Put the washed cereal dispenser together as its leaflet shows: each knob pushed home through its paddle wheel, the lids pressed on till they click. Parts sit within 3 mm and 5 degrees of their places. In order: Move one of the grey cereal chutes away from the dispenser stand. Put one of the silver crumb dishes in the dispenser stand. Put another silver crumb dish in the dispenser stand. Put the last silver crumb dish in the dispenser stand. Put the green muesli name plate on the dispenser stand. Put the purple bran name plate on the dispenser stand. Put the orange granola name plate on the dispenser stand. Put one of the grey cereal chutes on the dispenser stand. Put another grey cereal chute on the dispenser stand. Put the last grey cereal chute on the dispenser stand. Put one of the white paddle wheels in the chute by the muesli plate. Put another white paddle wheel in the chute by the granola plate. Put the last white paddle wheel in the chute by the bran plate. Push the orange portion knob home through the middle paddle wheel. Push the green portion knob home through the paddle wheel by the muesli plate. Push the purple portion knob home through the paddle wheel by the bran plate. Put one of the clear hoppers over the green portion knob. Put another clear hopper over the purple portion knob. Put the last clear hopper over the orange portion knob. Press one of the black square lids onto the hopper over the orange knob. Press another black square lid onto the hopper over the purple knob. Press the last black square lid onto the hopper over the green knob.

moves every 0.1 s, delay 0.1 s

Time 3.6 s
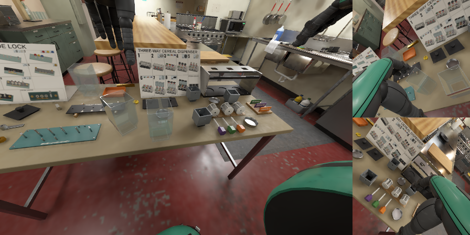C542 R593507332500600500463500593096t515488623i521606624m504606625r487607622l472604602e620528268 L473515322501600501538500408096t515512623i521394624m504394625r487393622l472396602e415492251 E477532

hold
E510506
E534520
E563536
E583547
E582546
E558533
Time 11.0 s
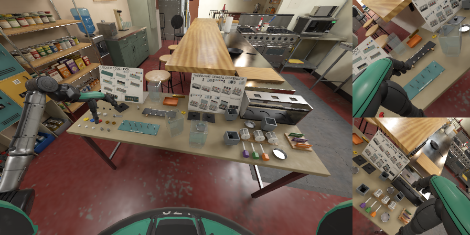C545 R627509310499600499501501600096t515488623i521606624m504606625r487607622l472604602e627525235 L417592348513599496460502409096t515512623i521394624m504394625r487393622l472396602e399583256 E500545

L469509485502502509500
L476506488501502507500
L483504492501501505500
L490502495
hold
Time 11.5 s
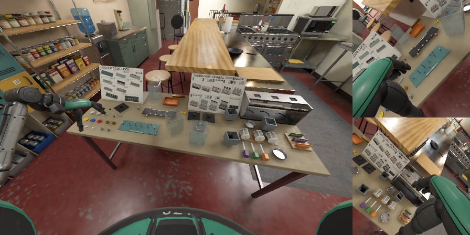C545 R627509310499600499502501600096t515488623i521606624m504606625r487607622l472604602e627525235 L403597342501600500457500409096t515512623i521394624m504394625r487393622l472396602e394583246 E500545

hold
hold
R500500500
R503504499
R509511497499502500500 L500500500
R515519496498504501500
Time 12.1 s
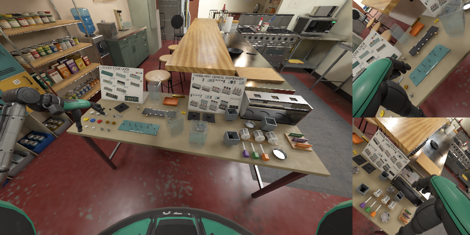C545 R628510310499600499502501600096t515488623i521606624m504606625r487607622l472604602e628526234 L402597341500600500458500409096t515512623i521394624m504394625r487393622l472396602e394583245 E500545

R520528495497506503500
R524538494496507503500e500523489 Le500500501
R525548494495506504500e499529489
R521556497496504504500e497536489
R517565501496502503500e495539491
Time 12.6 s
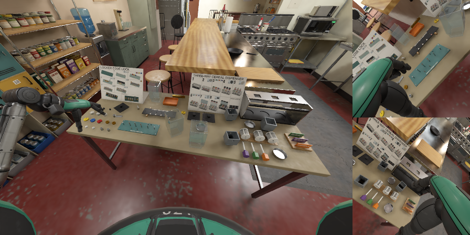C545 R638529307494600493511508599096t515488623i521606624m504606625r487607622l472604602e628535229 L402597341500600500458500409096t515512623i521394624m504394625r487393622l472396602e394583245 E500545

R510570506496499502500e492543495
R501574511497495502500e489545499
R489574519499491501500e486545504
R478572526500488500500e483545509
R466566531502486499500e480543514
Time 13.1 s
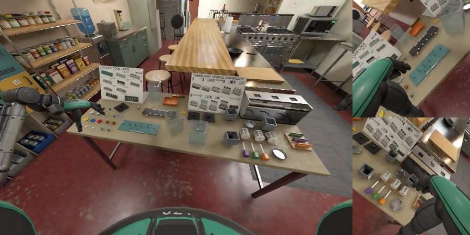C545 R638566313491599487503513599096t515488623i521606624m504606625r487607622l472604602e623557227 L402597341500600500458500409096t515512623i521394624m504394625r487393622l472396602e394583245 E500545

R456558535504484498500e478541517
R449549536505482498500e477536520
R445539536506482498500e477531521
R446528533507483498500e477525521
R450519529507485498500e479520519
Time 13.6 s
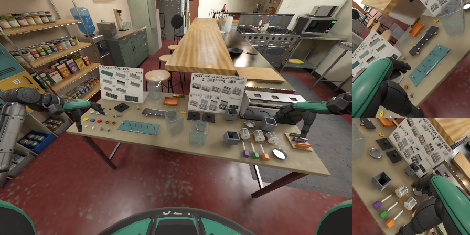C545 R614592331497600492474507596096t515488623i521606624m504606625r487607622l472604602e613576236 L402597341500600500458500409096t515512623i521394624m504394625r487393622l472396602e394583245 E500545

R457512523506488499500e483515516
R467508516505491499500e488511511
R480504509503495499500e492507506
R491501504502498500500
hold
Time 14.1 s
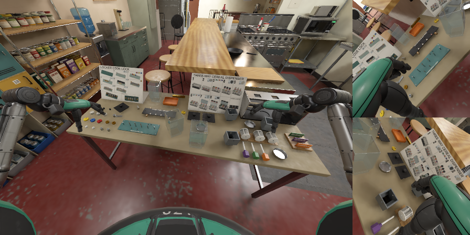C545 R597597340500600499458501591096t515488623i521606624m504606625r487607622l472604602e605583244 L402597341500600500458500409096t515512623i521394624m504394625r487393622l472396602e394583245 E500545

hold
hold
hold
B501499500
B504496498
B510491496
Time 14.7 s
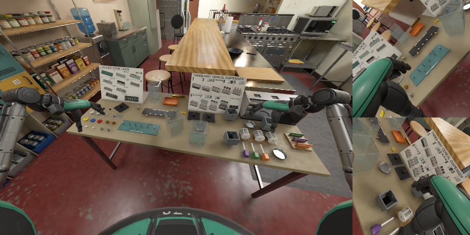C545 R597597340500600500458500591096t515488623i521606624m504606625r487607622l472604602e605583244 L402597341500600500458500409096t515512623i521394624m504394625r487393622l472396602e394583245 E500545

B517485493
B523480491
B528475488
B533470487
B538466485
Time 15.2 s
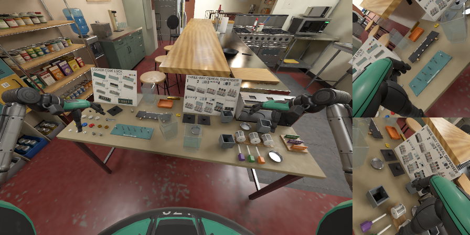C545 R597597340500600500458500591096t515488623i521606624m504606625r487607622l472604602e605583244 L402597341501600500458500409096t515512623i521394624m504394625r487393622l472396602e394583245 E500545

B541463484
B543461482
B544460482
B545459482
B545459482
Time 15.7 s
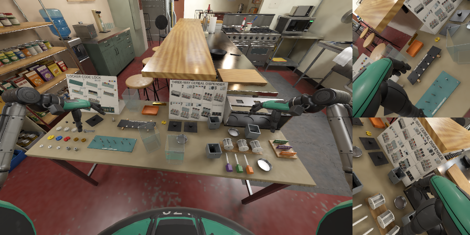C545 R597597340500600500458500591096t515488623i521606624m504606625r487607622l472604602e604583244 L402597341501600500458500409096t515512623i521394624m504394625r487393622l472396602e394583245 E500545

B544460482
B541463483
B538466485
B534469486
B529473488
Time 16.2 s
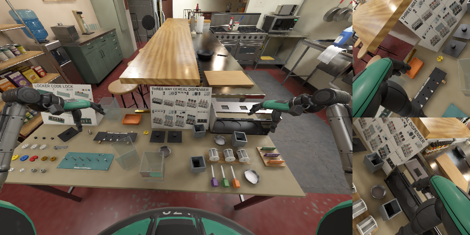C546 R597597340500600500458500591096t515488623i521606624m504606625r487607622l472604602e604583243 L402597341500600500458500409096t515512623i521394624m504394625r487393622l472396602e393583244 E500545

B524479490
B518484493
B512489495
hold
hold
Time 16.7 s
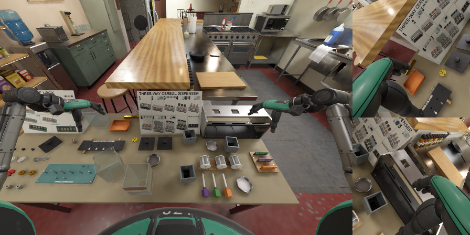C546 R597597340500600500458500591096t515488623i521606624m504606625r487607622l472604602e604583243 L402597341500600500458500409096t515512623i521394624m504394625r487393622l472396602e393583244 E500545

hold
hold
hold
hold
hold
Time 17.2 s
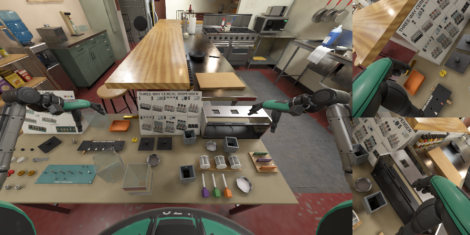C545 R597597340500600500458500591096t515488623i521606624m504606625r487607622l472604602e605583244 L402597341501600500458500409096t515512623i521394624m504394625r487393622l472396602e394583245 E500545

hold
hold
hold
Rr500499500
Ri501500500m501500500r500482501l500495503
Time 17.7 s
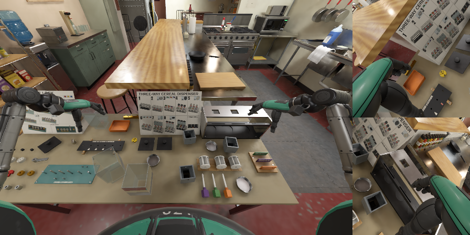C545 R597597340500600500458500591096t515488623i521606624m504606625r487607622l472604602e605583244 L402597341500600500458500409096t515512623i521394624m504394625r487393622l472396602e394583245 E500545

Ri502500500r501452490l503467506
Ri502500500m502500500r502439461l507440489
Rr502459450l507445459
Rr501485464l502474455
Rr501498483l501496472
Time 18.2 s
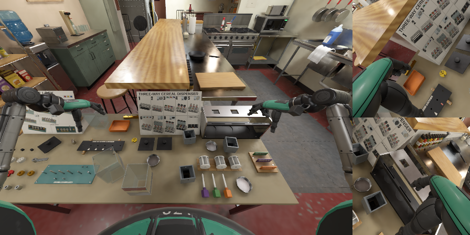C545 R597597340500600500458500591096t515488623i523605624m506606625r489542585l478542589e604583244 L402597341500600500458500409096t515512623i521394624m504394625r487393622l472396602e394583245 E500545

Rl500501491
R500501500500499500500t500502501i500495501m500498500r500500495l501500497
R496508501500493500500t500507501i500492501m500492500
R492517502500486500500t500511501i500493501m500488500
R490523503500482500500t500507501i501495500m500495500
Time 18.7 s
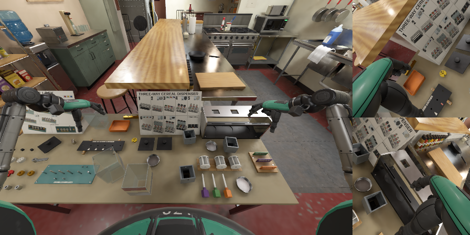C545 R597598341500600500455500589096t515491624i523600625m506603625r490540566l479539560e604583244 L402597341500600500458500409096t515512623i521394624m504394625r487393622l472396602e394583245 E500545

R490524504500481500500i501499500
R491524504500481500500t500508501i500495500m500496500r500501499l500500499
R491524503500481500500t500501500i500499500m500498500r500501500
R490524503500481500500t500506500i500496500m500496500r500500499
R490524503500481500500t500497499i500501500m501500500r500500501
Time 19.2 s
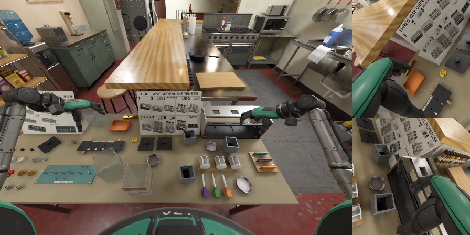C545 R592610342500600500428500570077t515502625i524593626m506594625r490540566l479539559e603583248 L402597341500600500458500409096t515512623i521394624m504394625r487393622l472396602e394583245 E500545

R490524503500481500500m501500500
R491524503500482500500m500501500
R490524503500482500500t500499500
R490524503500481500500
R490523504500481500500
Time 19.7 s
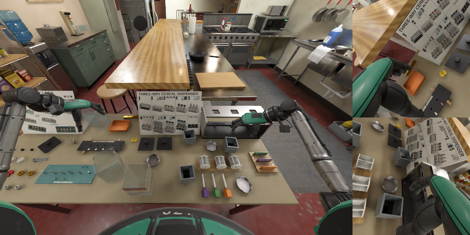C545 R586623344500600500409500542080t515499624i524594626m506594625r490540566l479539559e600583255 L402597341500600500458500409096t515512623i521394624m504394625r487393622l472396602e394583245 E500545

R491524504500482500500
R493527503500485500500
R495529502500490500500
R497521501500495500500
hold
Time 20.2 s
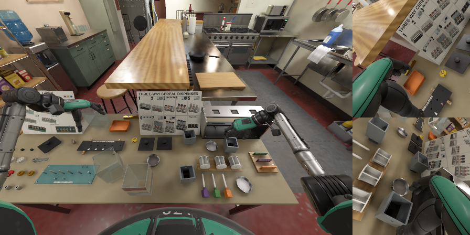C545 R582636345499600500401499515080t515499624i524594626m506594625r490540566l479539559e595582264 L402597341500600500458500409096t515512623i521394624m504394625r487393622l472396602e394583245 E500545

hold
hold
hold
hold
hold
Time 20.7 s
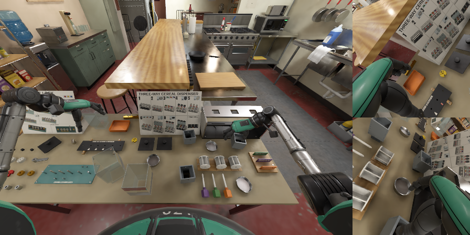C545 R582639346500600500401500514080t515499624i524594626m506594625r490540566l479539559e594582265 L402597341500600500458500409096t515512623i521394624m504394625r487393622l472396602e394583245 E500545

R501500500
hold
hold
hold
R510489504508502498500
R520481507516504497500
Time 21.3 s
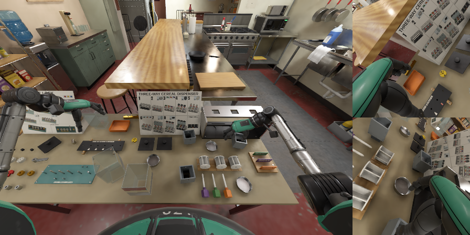C545 R582639346500600500401500514080t515499624i524594626m506594625r490540566l479539559e594582265 L402597341500600500458500409096t515512623i521394624m504394625r487393622l472396602e394583245 E500545

R530483509520505496500
R532494510519505496500
R528508510515504497500
R519517508511503498500
R510515505
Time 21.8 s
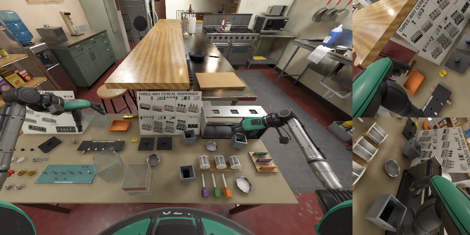C545 R595634352507596528402500522080t515499624i524594626m506594625r490540566l479539559e599583256 L402597341500600500458500409096t515512623i521394624m504394625r487393622l472396602e394583245 E500545

hold
R500500500501500500500
hold
hold
hold
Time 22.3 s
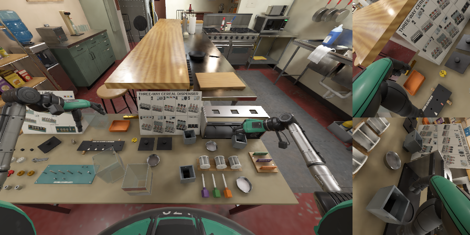C545 R598638353508594533403500523080t515499624i524594626m506594625r490540566l479539559e599584255 L402597341500600500458500409096t515512623i521394624m504394625r487393622l472396602e394583245 E500545

hold
R498507497499500500500
R496515495
R496521495499500500500
R499522498
R500523500
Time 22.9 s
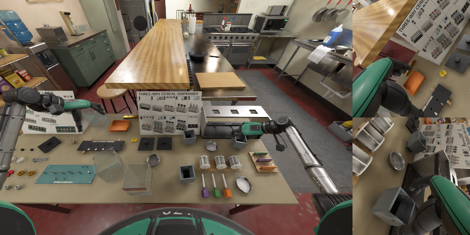C545 R597643351508594532403500523080t515499624i524594626m506594625r490540566l479539559e597585254 L402597341500600500458500409096t515512623i521394624m504394625r487393622l472396602e394583245 E500545

R500522501
R500514500
R500505500
hold
Rt500503500i500498500m500497500
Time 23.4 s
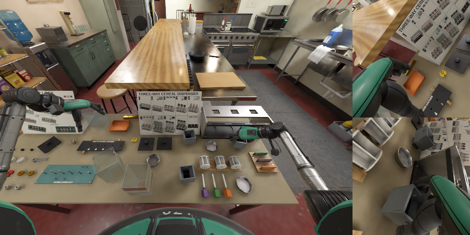C545 R597652351507594532403500523080t515499624i524594626m506594625r490540566l479539559e595586256 L402597341500600500458500409096t515512623i521394624m504394625r487393622l472396602e394583245 E500545

Rt500508500i500493500m500492500
R500500500t500512500i500489500m500488500
Rt500512500i500489500m500488500
Rt500505500i500494500m500497500
Rt500505500i499500500r500500499
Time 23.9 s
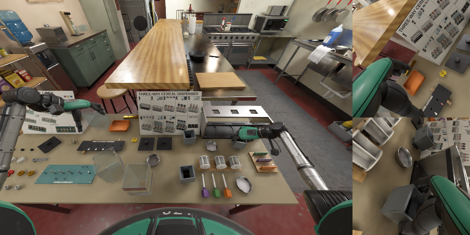C545 R597652351508594532403500523061t515509624i524585626m506584626r490540566l479539559e595586257 L402597341500600500458500409096t515512623i521394624m504394625r487393622l472396602e394583245 E500545

Rt500511500i499498500m500496499r500500497l500501498
Rt501516499i500495500m500493499l501500497
Ri500494500r500500497l501501497
Rt501516498i500492499m500491498r500500497l501501498
Rr500500497l500500498
Rr500500497l500500498
Rr500500497l500500498
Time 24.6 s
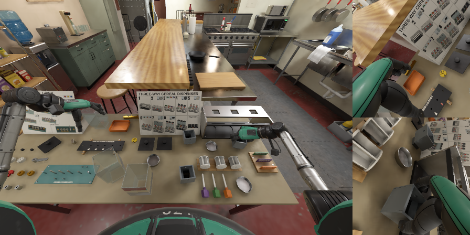C545 R597652351508594532403500523059t515510624i524584625m507584625r490540561l479540555e595586257 L402597341500600500458500409096t515512623i521394624m504394625r487393622l472396602e394583245 E500545

R500498500
R500488500r500501497l500501498
R501477498500501500500
R503472491500505500500
R505474480500509500500i499493500r500501499l500501499
